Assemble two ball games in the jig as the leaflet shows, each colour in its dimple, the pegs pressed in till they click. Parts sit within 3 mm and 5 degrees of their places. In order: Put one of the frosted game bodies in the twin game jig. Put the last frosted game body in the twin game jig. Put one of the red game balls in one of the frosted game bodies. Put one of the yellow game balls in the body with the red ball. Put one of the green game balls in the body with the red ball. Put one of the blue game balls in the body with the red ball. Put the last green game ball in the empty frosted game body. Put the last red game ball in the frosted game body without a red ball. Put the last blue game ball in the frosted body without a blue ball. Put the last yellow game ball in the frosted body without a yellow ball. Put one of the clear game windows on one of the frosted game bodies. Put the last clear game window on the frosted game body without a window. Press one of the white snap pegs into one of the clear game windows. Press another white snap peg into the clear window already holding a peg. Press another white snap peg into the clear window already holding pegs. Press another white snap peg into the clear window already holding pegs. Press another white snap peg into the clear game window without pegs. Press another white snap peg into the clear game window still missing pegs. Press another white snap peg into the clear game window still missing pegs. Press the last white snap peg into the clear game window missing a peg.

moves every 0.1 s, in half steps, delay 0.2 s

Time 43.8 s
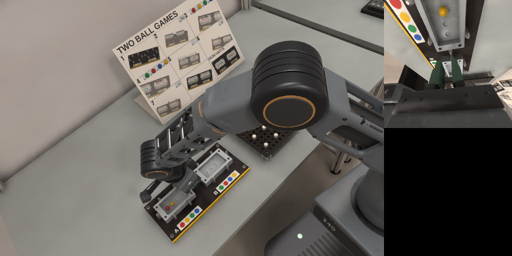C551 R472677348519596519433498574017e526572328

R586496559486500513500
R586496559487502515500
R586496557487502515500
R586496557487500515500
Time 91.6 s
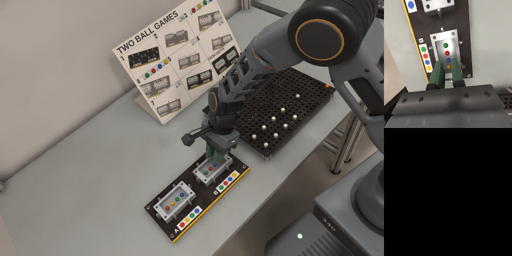C551 R484678364473593476433500575017e541566345

R524492595512500488540
R526498601513500485540
R526500603515500483537
R526502603515500483500
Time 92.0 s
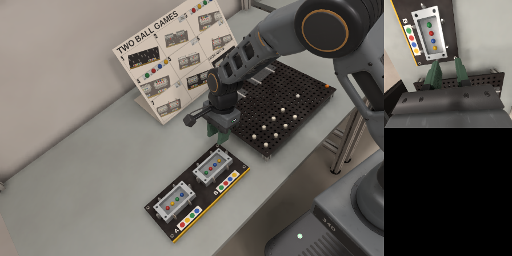C551 R488674382480597484433499575040e543568351

R526502603515500483500
R526502601513500485500
R526502597512500488500
R523506589512500490500
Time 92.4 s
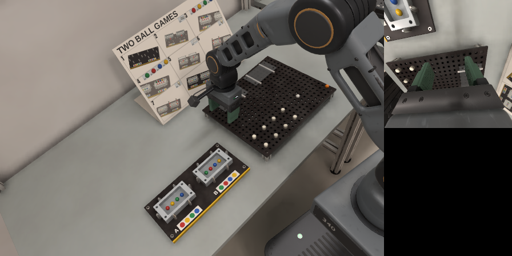C551 R494674404492600494433499574072e543574359

R516516567510500492500
R510522542
R505516520502500498500
hold
